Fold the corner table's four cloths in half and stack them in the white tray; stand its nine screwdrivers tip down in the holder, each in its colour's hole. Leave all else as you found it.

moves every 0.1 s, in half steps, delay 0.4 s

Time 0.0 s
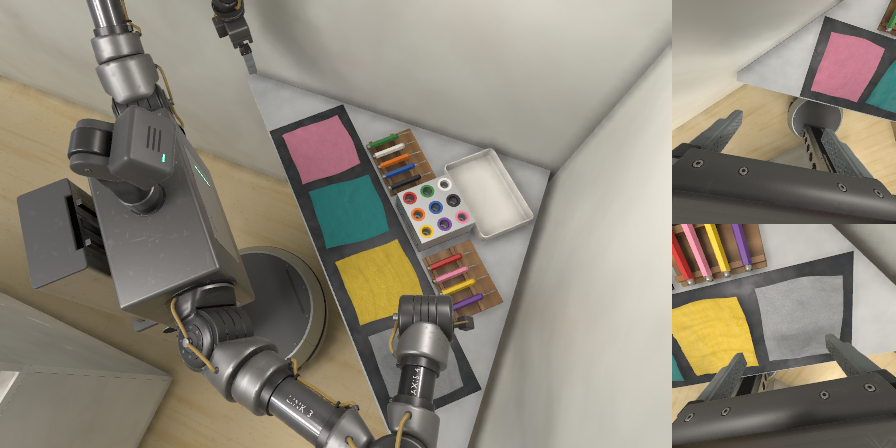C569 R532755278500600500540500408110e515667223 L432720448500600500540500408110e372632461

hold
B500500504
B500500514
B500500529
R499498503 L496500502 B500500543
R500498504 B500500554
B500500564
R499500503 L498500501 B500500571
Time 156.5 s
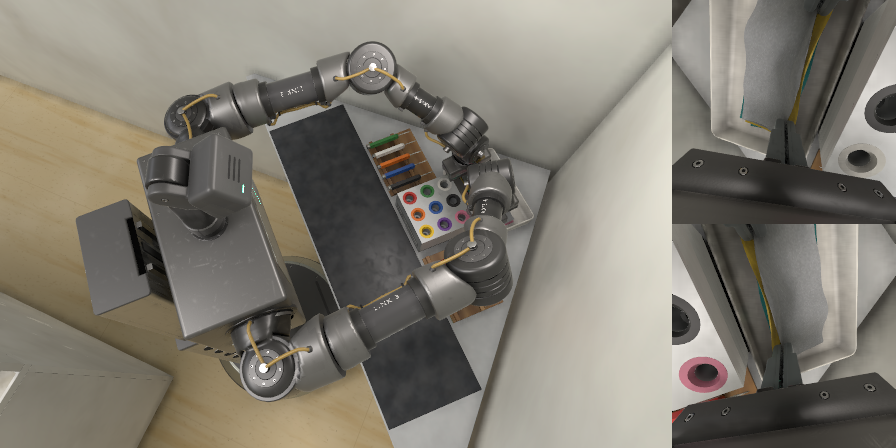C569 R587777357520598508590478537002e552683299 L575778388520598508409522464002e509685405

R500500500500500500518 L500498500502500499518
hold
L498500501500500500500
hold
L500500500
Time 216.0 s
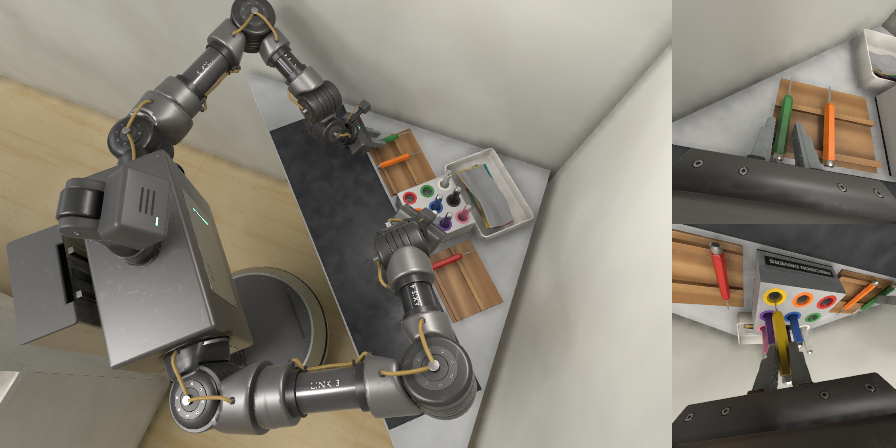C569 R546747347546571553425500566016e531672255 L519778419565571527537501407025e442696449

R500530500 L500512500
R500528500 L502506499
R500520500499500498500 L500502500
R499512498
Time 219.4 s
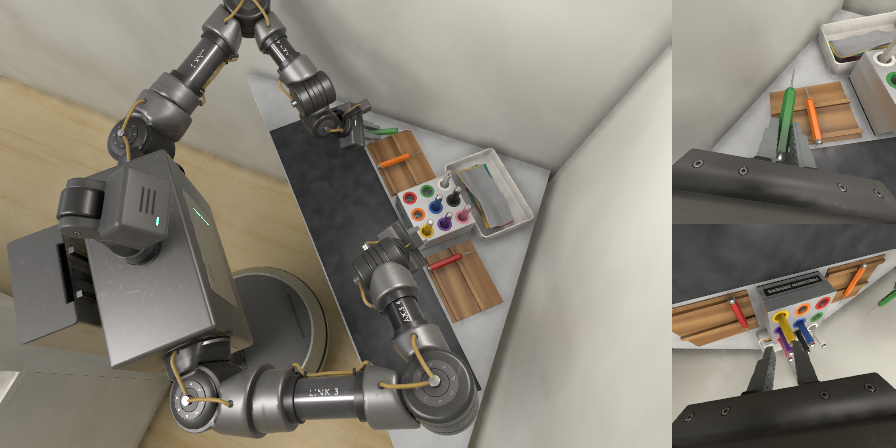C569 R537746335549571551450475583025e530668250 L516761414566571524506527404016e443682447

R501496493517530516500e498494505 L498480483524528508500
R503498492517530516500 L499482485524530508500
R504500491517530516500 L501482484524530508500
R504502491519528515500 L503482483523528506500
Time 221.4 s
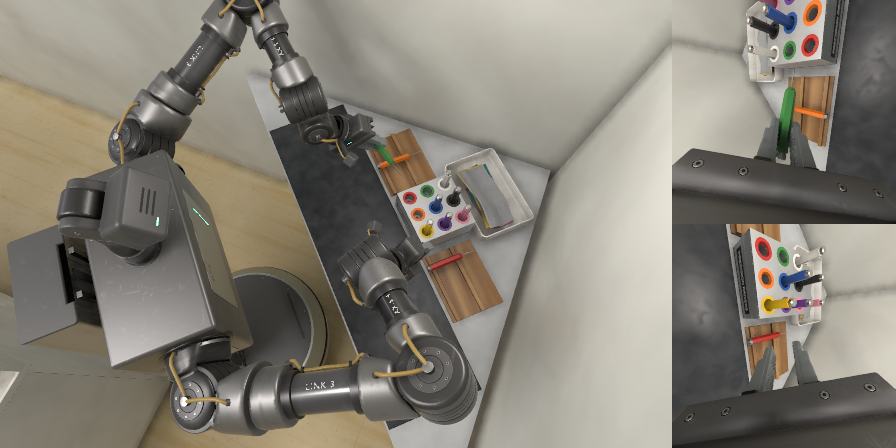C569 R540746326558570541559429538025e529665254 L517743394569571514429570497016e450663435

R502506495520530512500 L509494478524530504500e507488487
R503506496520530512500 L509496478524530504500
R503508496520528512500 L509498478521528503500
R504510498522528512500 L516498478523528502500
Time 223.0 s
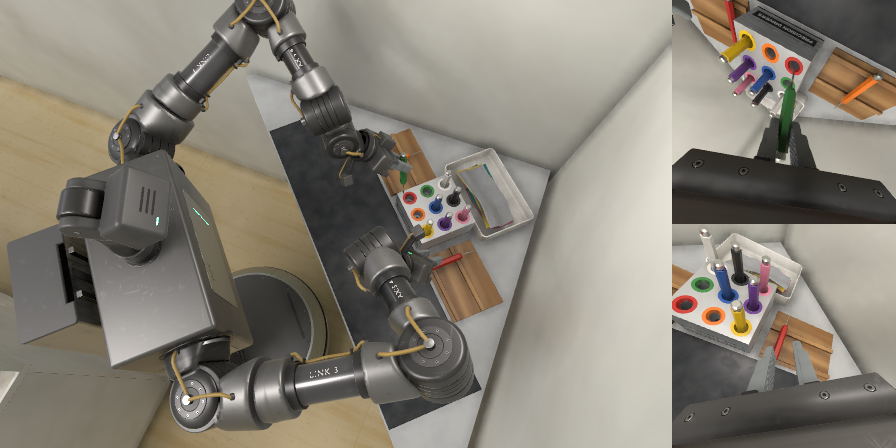C569 R546755325564571530570463439025e530672261 L532739377571571503465531589016e459662425

R522534504522528509500e518648464 L543502492524528499500
R525546501522526509500e503632470 L538508496520522499500
R523556506521524507500e497588481 L530510501513516500500
R515552508515518504500e496544496 L515508504506508499500
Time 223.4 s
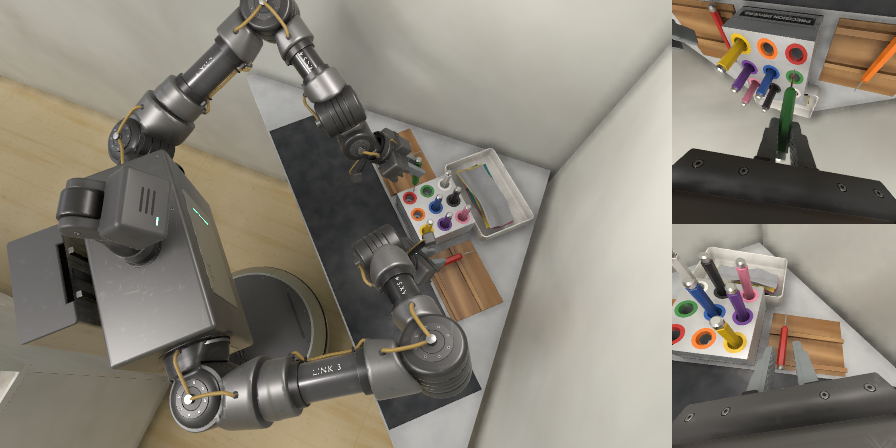C569 R549760327565571528558478421025e531679263 L541739374571571500485515598016e462662422

R510540506508510503500e496522497
R504524503e499516494
R502510499e500504496 L500498500500500500500
R499502498502500499500e498496501
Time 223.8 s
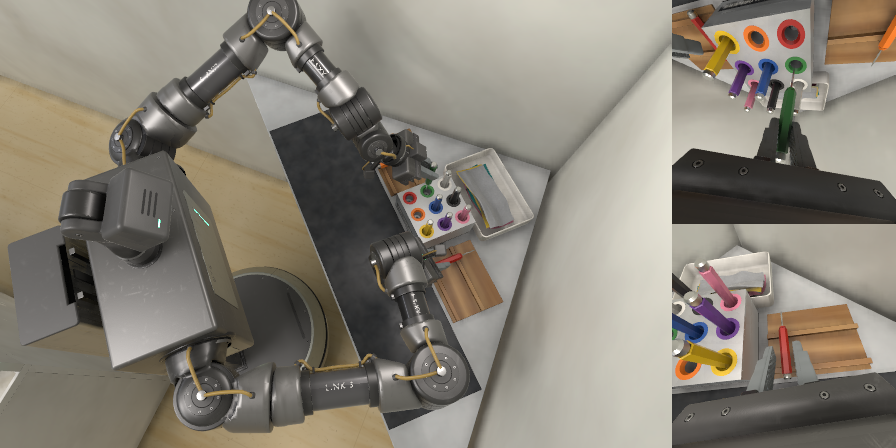C569 R554770328565571526542495409025e533704257 L549741373571571499501500600016e464664419

hold
hold
R498502501 L498508501
R500506500 L497520499
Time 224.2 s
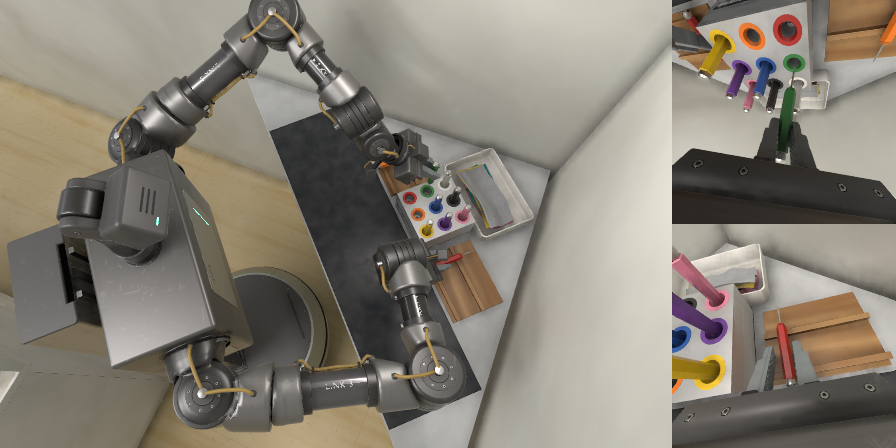C569 R556775328566571526537499407025e533708256 L549741374571570498503500600016e465664419

R500512500 L499534498
R500516500 L499542498
R499518498 L500544500
R501516497 L500538500
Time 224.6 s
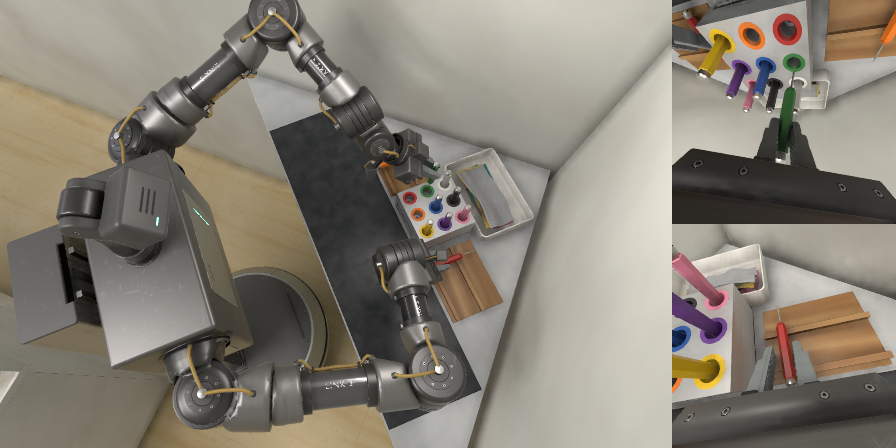C569 R556776328566570526537499407025e533707256 L549741374571570498503500600016e465665419

R500516500 L499534498
R500516500 L497530499
R497514499 L498532501
R499510498 L500528500
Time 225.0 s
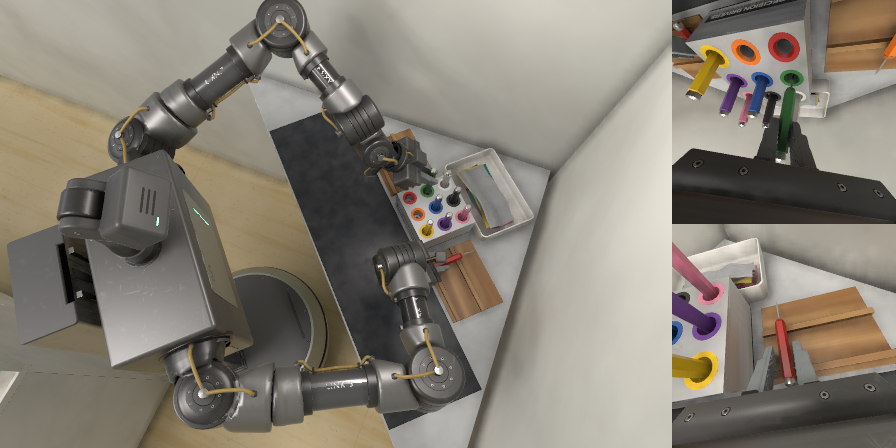C569 R556779328566571526537499407025e533710256 L549750374571571498503500600016e467670419

L500524500
L500516500
L500508500
hold
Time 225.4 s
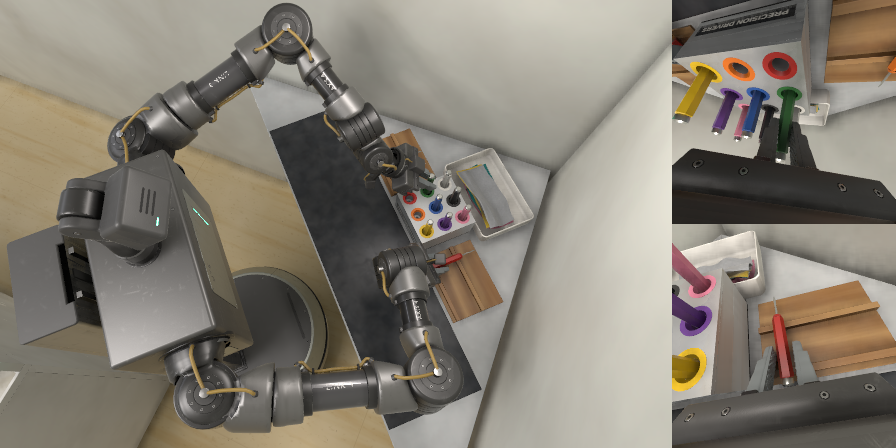C569 R556782328566571526537499407025e532712255 L549756374571570498503500600016e468676419

hold
R500500500500500500494 L499500498500500500510
L499500498500500500509e502492495
R500500500500500500494 Le502492495
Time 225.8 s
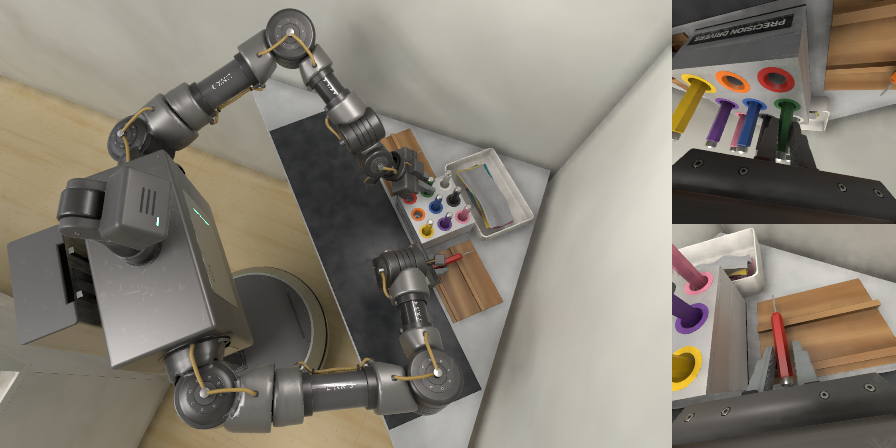C569 R556783328566571526537499407025e532712255 L549760374571570498503500600016e469679419

R500500500500500500494 L498498501
hold
R498500501500500500494
hold
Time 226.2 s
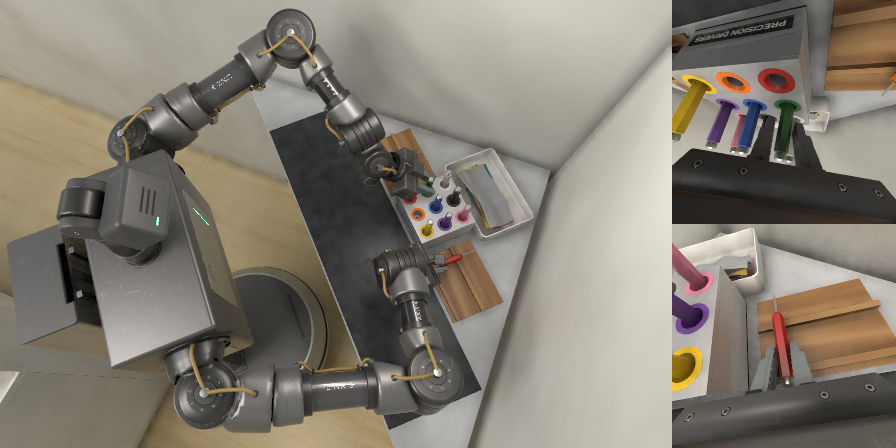C569 R556783328566571526537499407017e532712255 L549760373571570498503500600025e469678419

hold
hold
hold
R500482500 L489488501
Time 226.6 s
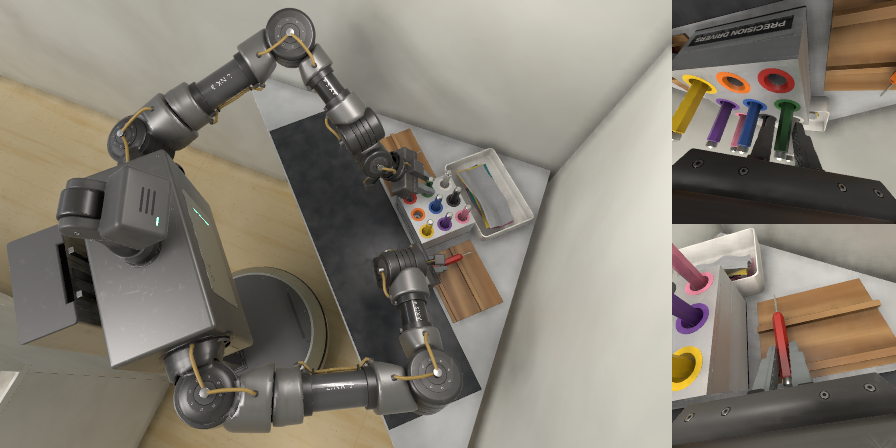C569 R556783328566571526537499407016e532712255 L549760374571570498503500600025e469677419

R499462498 L476474501
R497438499 L458456501498498501500
R495426498497496499500e504472503 L447450502496496500500
R494418496489488496500e506454504 L452454506487486500500
R492422493483480493500e505416506 L462464513480476501500
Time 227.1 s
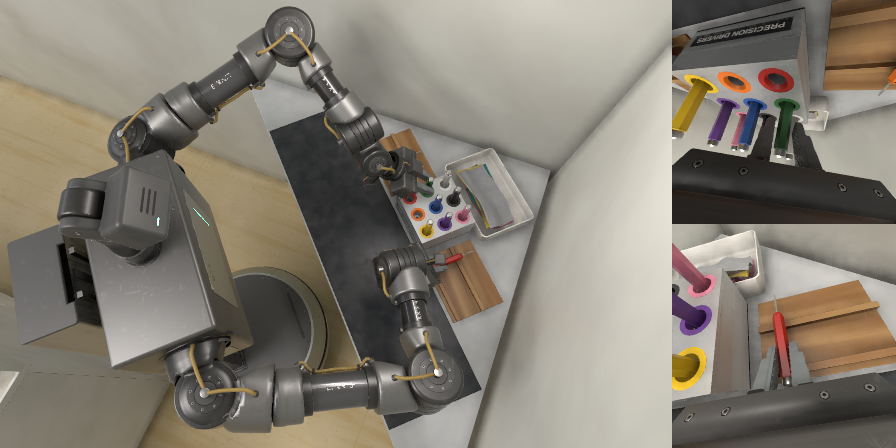C569 R556780328566571526537499407016e532712255 L548759374571571498503500600025e468677419

R490428494478474491500e503394510 L472476516476472501500
R490436494475472490500e496390504 L479482515476470501500
R490444494475472490500e491400500 L483490515476470501500
R492448493477472489500e487406500 L485490514475470499500
